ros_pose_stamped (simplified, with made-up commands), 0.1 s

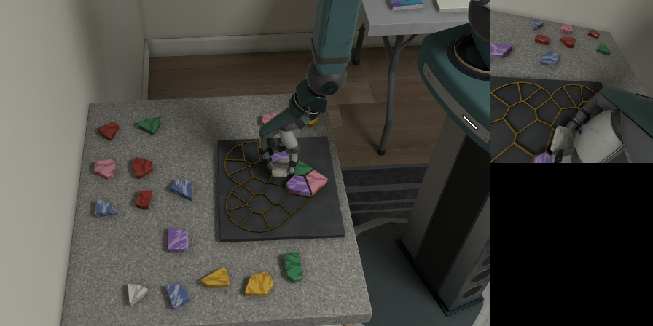R 436 -83 54, 6 42 -91, 57 -76 -32, 21, tips 15 21 124, 15 69 125, 7 45 63. Base. Camera 830 651 1063, -25 -59 -77, -92 39 0
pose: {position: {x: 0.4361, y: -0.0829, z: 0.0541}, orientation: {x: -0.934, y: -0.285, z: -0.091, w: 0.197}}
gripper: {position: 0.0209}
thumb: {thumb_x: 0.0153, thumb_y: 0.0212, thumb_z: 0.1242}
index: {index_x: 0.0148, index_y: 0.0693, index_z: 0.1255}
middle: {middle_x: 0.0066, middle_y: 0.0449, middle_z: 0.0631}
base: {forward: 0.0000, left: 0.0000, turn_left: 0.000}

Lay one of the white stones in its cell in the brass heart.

pose: {position: {x: 0.4371, y: -0.0827, z: 0.0464}, orientation: {x: -0.933, y: -0.287, z: -0.085, w: 0.200}}
gripper: {position: 0.0054}
thumb: {thumb_x: 0.0161, thumb_y: 0.0326, thumb_z: 0.1222}
index: {index_x: 0.0163, index_y: 0.0586, index_z: 0.1230}
middle: {middle_x: 0.0067, middle_y: 0.0442, middle_z: 0.0637}
base: {forward: 0.0002, left: 0.0000, turn_left: 0.000}
